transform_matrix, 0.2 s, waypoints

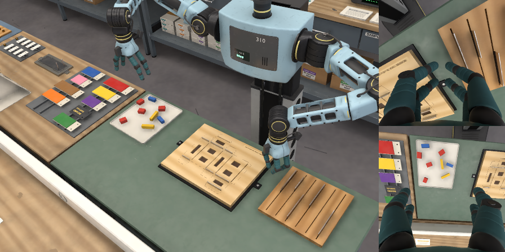R 379 -377 295, 0 0 -100, 0 100 0, 112, tips 19 -66 131, 19 66 131, -19 66 131, -19 -66 131. L 357 225 65, 1 0 -100, 53 85 1, 12, tips 18 14 131, 19 -14 131, -19 -14 131, -19 14 131. Base. Camera 1202 594 1124, -55 -48 -68, -58 81 -10
right matrix: -1.000 0.000 -0.002 0.379 0.000 1.000 0.004 -0.377 0.002 0.004 -1.000 0.295; gripper: 0.112; thumb: 0.019 -0.066 0.131; index: 0.019 0.066 0.131; middle: -0.019 0.066 0.131; ring: -0.019 -0.066 0.131
left matrix: -0.845 0.534 0.013 0.357 0.534 0.845 0.003 0.225 -0.009 0.010 -1.000 0.065; gripper: 0.012; thumb: 0.018 0.014 0.131; index: 0.019 -0.014 0.131; middle: -0.019 -0.014 0.131; ring: -0.019 0.014 0.131
base: 0.000 0.000 0.000

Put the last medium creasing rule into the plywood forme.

right matrix: -1.000 0.000 -0.001 0.379 0.000 1.000 0.001 -0.377 0.001 0.001 -1.000 0.295
left matrix: -0.952 0.305 0.002 0.355 0.305 0.952 0.006 0.285 0.000 0.006 -1.000 0.064
